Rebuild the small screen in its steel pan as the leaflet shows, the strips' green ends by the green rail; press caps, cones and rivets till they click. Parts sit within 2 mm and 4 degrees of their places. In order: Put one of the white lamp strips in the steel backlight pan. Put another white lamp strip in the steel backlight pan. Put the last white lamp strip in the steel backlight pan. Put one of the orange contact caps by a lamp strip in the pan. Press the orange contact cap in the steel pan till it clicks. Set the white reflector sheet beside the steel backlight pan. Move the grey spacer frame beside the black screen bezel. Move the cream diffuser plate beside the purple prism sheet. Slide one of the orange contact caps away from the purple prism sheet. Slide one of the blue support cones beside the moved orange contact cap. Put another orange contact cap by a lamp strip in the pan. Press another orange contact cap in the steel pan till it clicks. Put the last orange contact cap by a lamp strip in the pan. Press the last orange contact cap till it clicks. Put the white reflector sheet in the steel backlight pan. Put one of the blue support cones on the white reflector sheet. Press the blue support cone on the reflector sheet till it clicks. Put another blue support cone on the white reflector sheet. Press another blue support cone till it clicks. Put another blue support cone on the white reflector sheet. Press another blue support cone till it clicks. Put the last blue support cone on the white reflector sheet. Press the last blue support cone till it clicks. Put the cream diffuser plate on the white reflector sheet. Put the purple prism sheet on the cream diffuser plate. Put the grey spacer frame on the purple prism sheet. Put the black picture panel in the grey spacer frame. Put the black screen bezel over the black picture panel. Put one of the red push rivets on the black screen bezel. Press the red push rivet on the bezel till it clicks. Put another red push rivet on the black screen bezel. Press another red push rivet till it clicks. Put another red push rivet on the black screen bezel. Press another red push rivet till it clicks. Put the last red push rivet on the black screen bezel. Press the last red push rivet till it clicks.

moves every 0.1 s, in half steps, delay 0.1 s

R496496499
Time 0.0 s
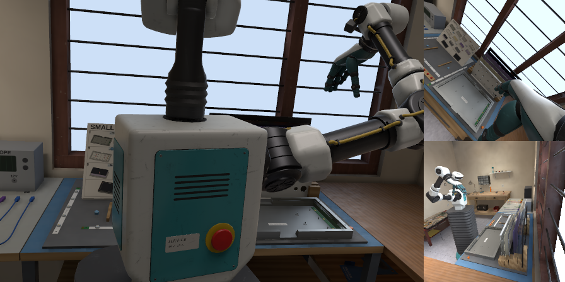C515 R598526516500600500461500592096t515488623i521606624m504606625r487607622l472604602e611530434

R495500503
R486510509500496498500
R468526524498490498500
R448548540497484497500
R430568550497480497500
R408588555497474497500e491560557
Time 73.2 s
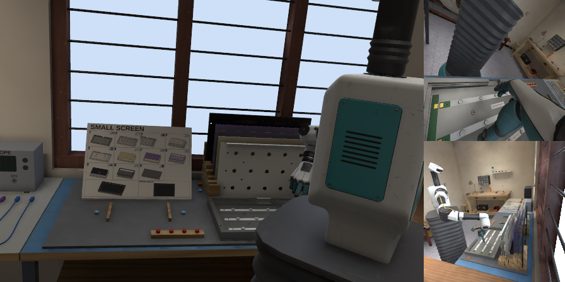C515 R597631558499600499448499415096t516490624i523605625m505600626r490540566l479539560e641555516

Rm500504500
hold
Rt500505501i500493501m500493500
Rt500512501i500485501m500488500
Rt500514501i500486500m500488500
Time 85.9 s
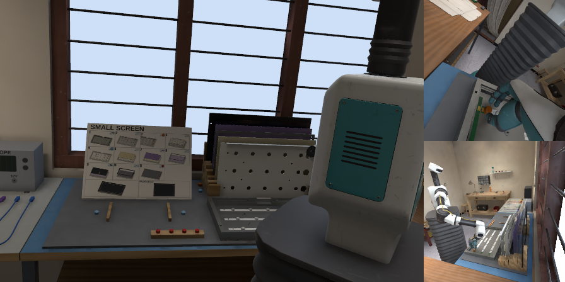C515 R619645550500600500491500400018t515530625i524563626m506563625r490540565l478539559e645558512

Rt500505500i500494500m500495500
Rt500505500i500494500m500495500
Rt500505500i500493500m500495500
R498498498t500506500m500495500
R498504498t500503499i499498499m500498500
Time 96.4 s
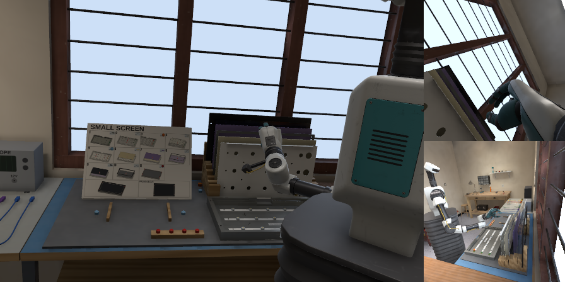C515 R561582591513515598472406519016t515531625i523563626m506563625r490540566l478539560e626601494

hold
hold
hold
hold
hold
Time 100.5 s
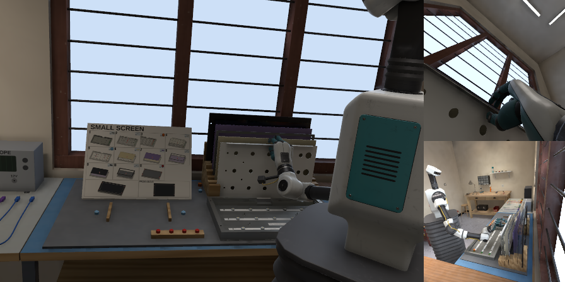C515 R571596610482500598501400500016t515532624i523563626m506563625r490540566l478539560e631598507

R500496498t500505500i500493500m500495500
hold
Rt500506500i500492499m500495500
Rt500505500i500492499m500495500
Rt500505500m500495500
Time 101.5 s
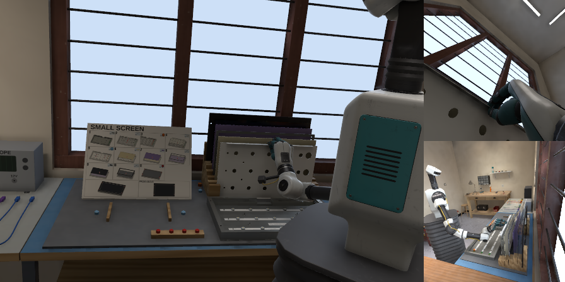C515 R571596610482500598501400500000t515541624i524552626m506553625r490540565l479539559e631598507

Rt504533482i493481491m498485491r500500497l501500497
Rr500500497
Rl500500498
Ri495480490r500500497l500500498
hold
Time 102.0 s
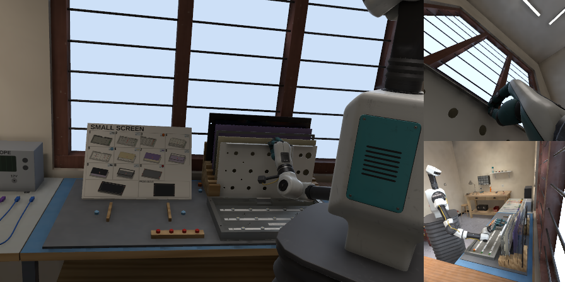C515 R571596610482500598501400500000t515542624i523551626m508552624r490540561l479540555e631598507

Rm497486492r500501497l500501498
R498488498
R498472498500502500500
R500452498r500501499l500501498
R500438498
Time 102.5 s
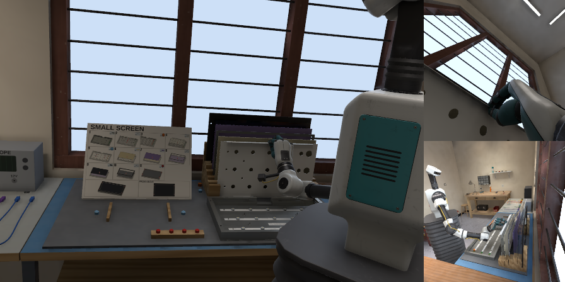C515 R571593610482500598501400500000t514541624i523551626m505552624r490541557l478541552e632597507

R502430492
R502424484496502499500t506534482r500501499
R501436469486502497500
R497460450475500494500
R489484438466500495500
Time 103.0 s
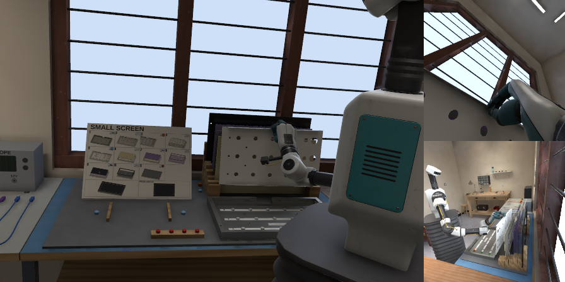C515 R571578606483507598499400507000t515542624i523551626m505552624r490542556l478541551e640592509

R477496438462500494500
R465504445462500494500
R456510451462500494500
R451518454464502494500
R451522452465502492500
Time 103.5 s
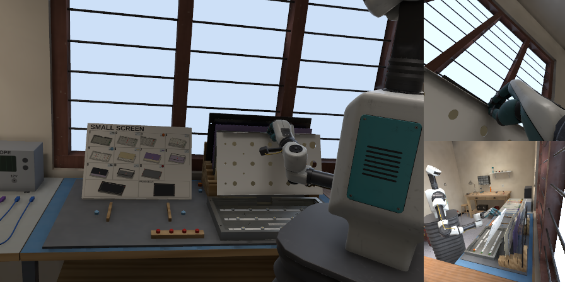C515 R564580592484539591494408538000t514541624i523551626m505552624r490542556l478541551e645595503

R454528447463500492500
R459532444462500494500
R462538440462498494500
R468538442467498493500
R474538443471500493500m500487493r499501500
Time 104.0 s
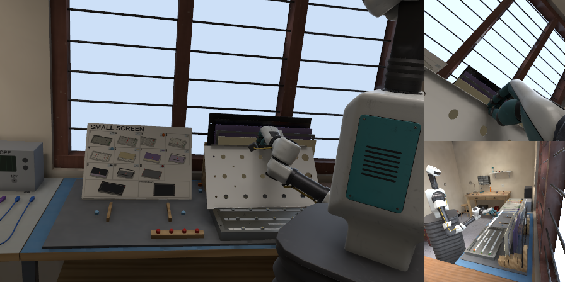C515 R554590578487566574489425565000t514541624i523551626m505552624r490542556l478541551e626610490

R480536451475500494500
R485532458478500497500
R487526464482500498500
R490518471486500497500
R494510480490500498500
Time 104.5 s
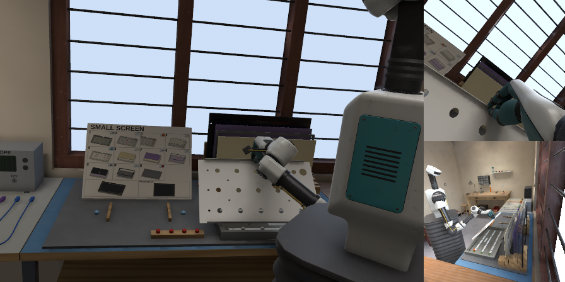C515 R550599567489580560487439578000t514541624i523551626m502551624r490543556l478541551e614616478

R497506487494500499500
R497502493496500499500
hold
hold
Rt505534481m503489494
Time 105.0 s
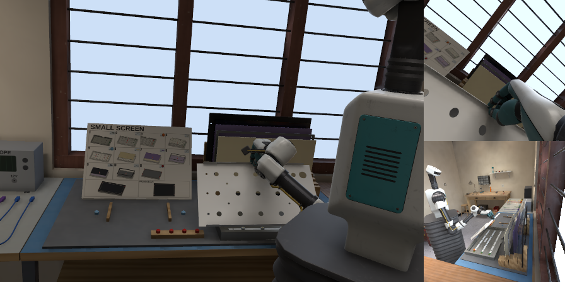C515 R549601565490582556486443581000t514541624i523551626m502551624r490543556l478541551e611616475

hold
hold
hold
R500514502494500501500
R498530508487498501500
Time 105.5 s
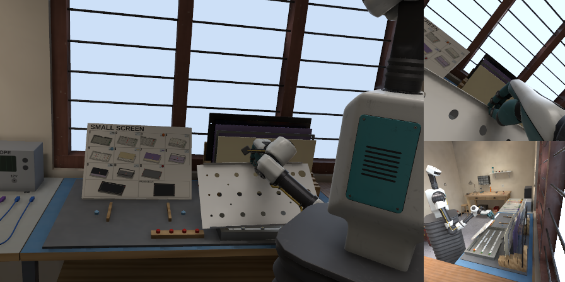C515 R549601565490582556486443581000t514541624i523551626m504552624r490543556l478541551e611616475

R498544510482498500500
R497546512479498502500
R498550510477498501500
R498550510478498499500
R496552507474498496500
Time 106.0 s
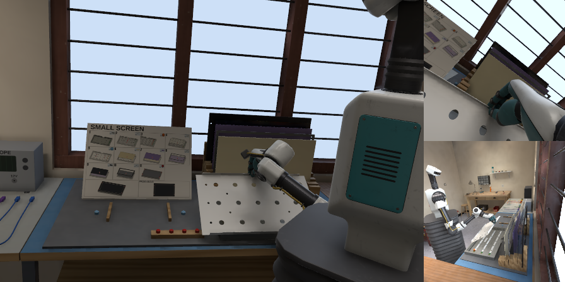C515 R549612567488589543486455588000t514541624i523551626m504552624r489543556l478541551e614615479

R496552507472500496500
R498552508472500496500
R498552508472500496500
R498548508473500494500
R496542507475500494500
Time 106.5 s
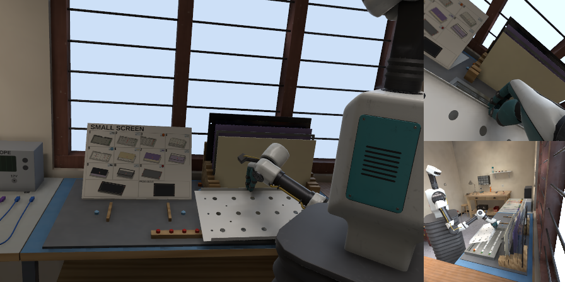C515 R549628569492598519484480597000t514541624i523551625m504552624r489543556l478541551e613613485

R496540507474500496500
R498538508476500497500
R498534508478500497500
R499530506480500496500
R499522504484500497500
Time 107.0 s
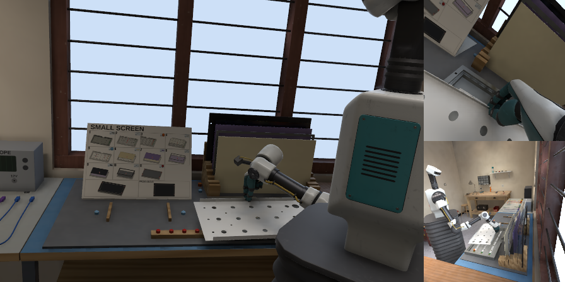C515 R548638570495600500484499599000t514541624i523551625m504552624r489543556l478541551e610611491

R498514502490500498500
R500504498494500499500
hold
R500494498
hold
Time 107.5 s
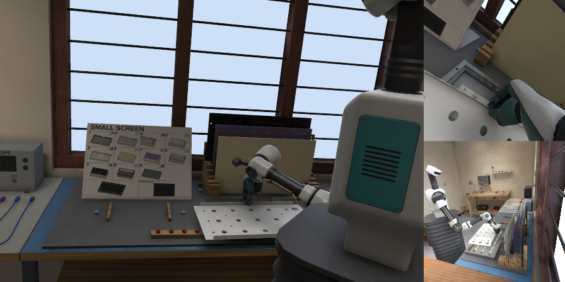C515 R548642571497600491484508598000t514541624i523551625m504552624r489543556l478541551e608609494

hold
Rt502518493i498490496m501494498
R501496496t501500500i500499500m500499500
Rt500498500i500502500m499502500
R502494498t500496500i500506501m499504500
R502484498t500494500i500512501m500508500r500499502l500499501
R500474498i500509499m501507500r500500504l501498505
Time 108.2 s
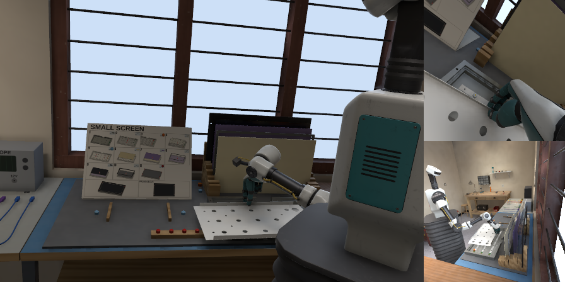C515 R548641571497600491484508598003t514537624i523555626m504555625r490543556l478541551e608609494

R498468498t501497500i501504499m502504500r500499504l500499504
R498468498
R498470498r501497504l501499504
R500476498r500498505l501499504
R500484498l501499504
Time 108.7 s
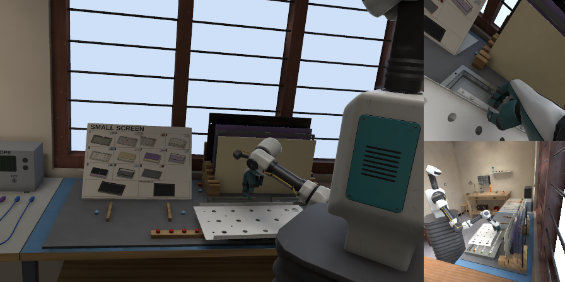C515 R548635571497600491484508598013t515533624i524561626m506560625r490541561l478540556e608608495

Rr500500502
Rr500500501
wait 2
R500490498
R500478498e504480501
R498460498e504462501
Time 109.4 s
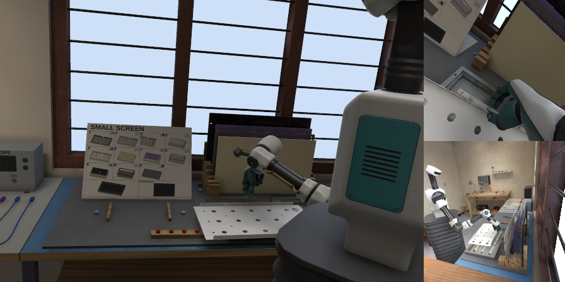C515 R548633571497600491484508598013t515533624i524561626m506560625r490540566l479539560e608608496

R498450498e502450498
R499458496e502454498
R501474496e504468499
R500488498
hold
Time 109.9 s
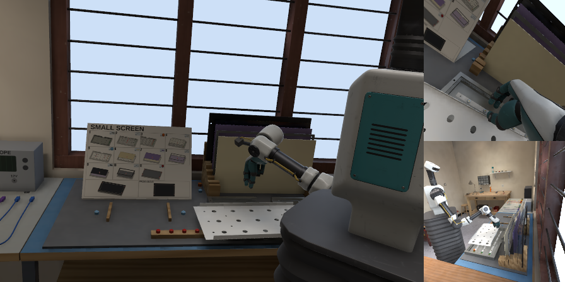C515 R548624571497600492483508598013t515533624i524561626m506560625r490540566l479539560e608598496

hold
hold
hold
hold
B503493495
B508480487
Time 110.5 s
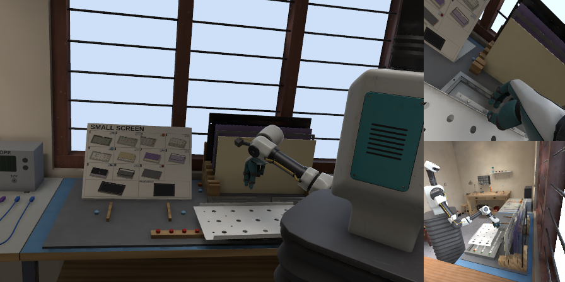C515 R548624571497600491484508598013t515533624i524561626m506560625r490540566l479539560e608598496

B513465477
B516455470
B518451468
B517456471
B513467478
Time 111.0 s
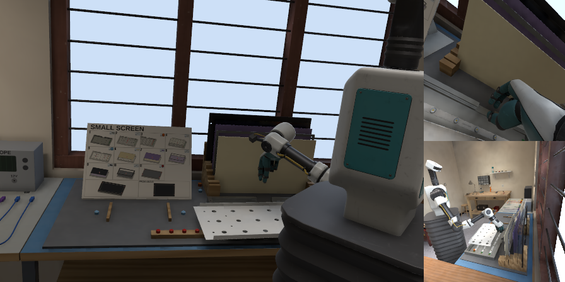C515 R567625592496600491492508599013t515533624i524561626m506560625r490540566l479539560e620598512

R493488484502500500500 B506484488
hold
hold
hold
hold
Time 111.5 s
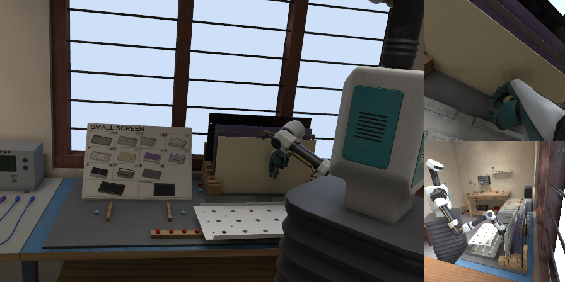C515 R575623600496600492496507600013t515533624i524561626m506560625r490540566l479539560e626599519

hold
hold
hold
hold
R499472494
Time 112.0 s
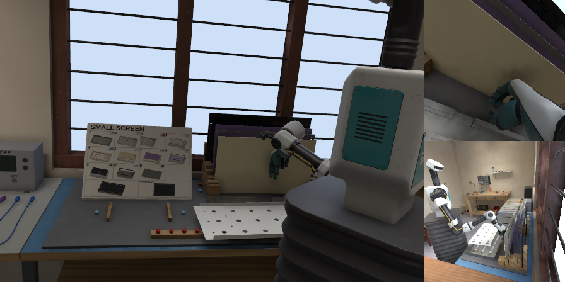C515 R576625602495600492496508600013t515533624i524561626m506560625r490540566l479539560e626598520

R501448496
R500420500
R498404502
R496392507506498499500
R495394515514498501500
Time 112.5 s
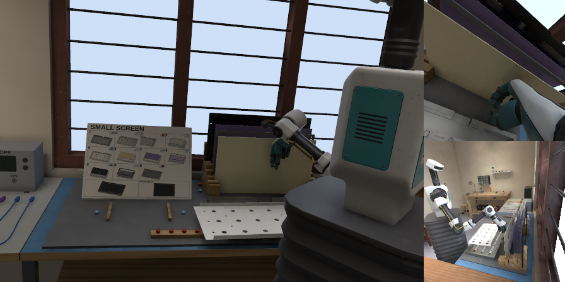C515 R576611601495600492496508600013t515533624i524561626m506560625r490540566l479539560e625595524

R490412528522496501500
R485430540531494501500m500501500
R484448546537492500500
R484458544537494500500
R486464544537494500500
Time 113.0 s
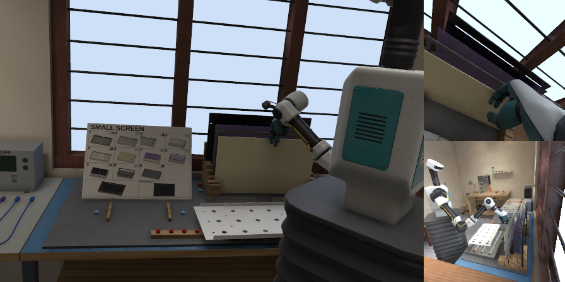C515 R573591610495599513492487599013t515533624i524561626m506561625r490540566l479539560e621592530

R486464544536494502500
R486468544536492502500
R487472540534494502500t500499500
R491484533529496500500
R493496521518496500500
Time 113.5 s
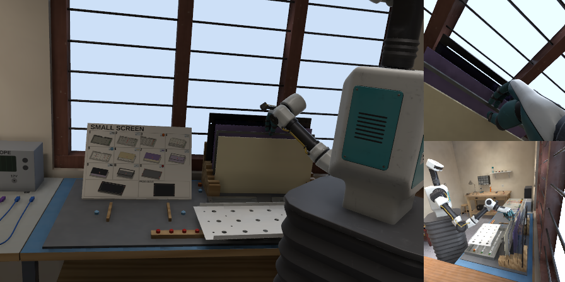C515 R570583622493592539487460591013t515533624i524561626m506561625r490540566l479539560e620592529

R496502509510498500500
hold
hold
hold
hold
hold
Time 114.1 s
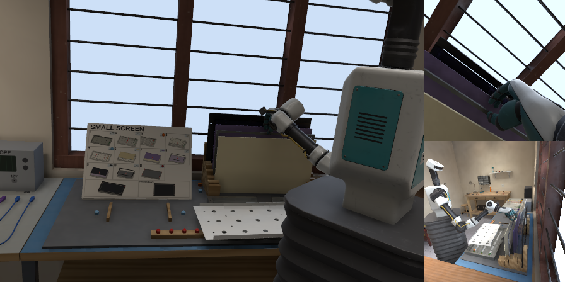C515 R569583627492587549485450585014t515532624i524561626m506561625r490540566l479539560e620593528

hold
hold
R501494496
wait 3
R497504495
R493510492
R493516492500498500500
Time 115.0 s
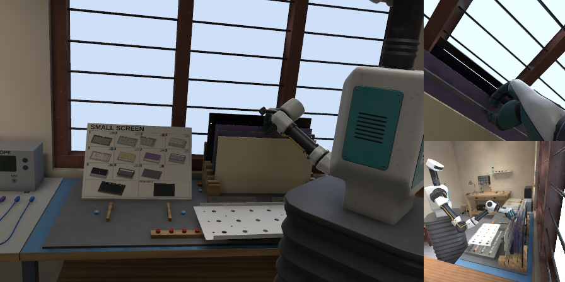C515 R568583627492587549485450585014t515532624i524561626m506561625r490540566l479539560e620593528

R497516495t500505500i500495500m500496500
hold
R500500500t500505500i500494500m500496500
Rt500505500i500494500m500496500
R498494500i500494500m500496501
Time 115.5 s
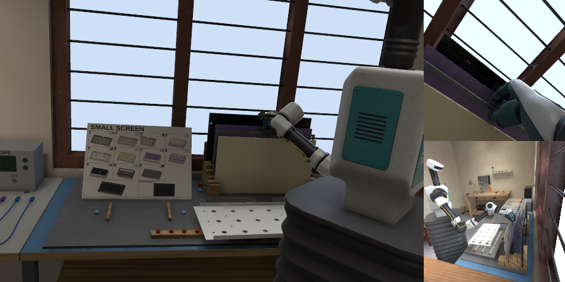C515 R568586627491587549485450585005t515537624i524556626m506557625r490540566l479539560e621594526

Rt500499500i500499499m500495500
Rt501505498i499496498m500499499
Rt502512496i498494497m500498497r500501498l500501498
Rt502518494i498492497m500496497r500500497l501500497
Rr500500497l501501497
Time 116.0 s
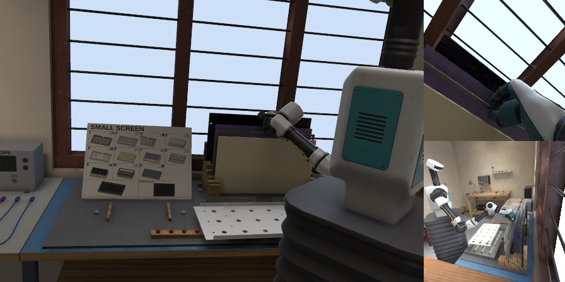C515 R568586627491587549485450585002t515538624i524554626m506555625r490540565l478539558e620594527

R501486496t502515495i498491497r500500497l501501497
R501468496t502514495m499494497r500500497
R500448498500500500500r500500497l500500498
R500434498496500501500r500501497l500500498
R500422498492500498500
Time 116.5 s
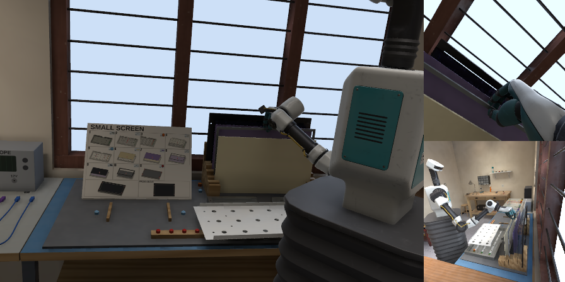C515 R568580627491587549485450586001t515539624i525554626m506555625r490540560l479540554e619592528

R500410498488500497500r500501497l500501498
R500398498486500497500
R502388500484500497500
R502380500484500497500r500501499l500501499
R502380498484500497500
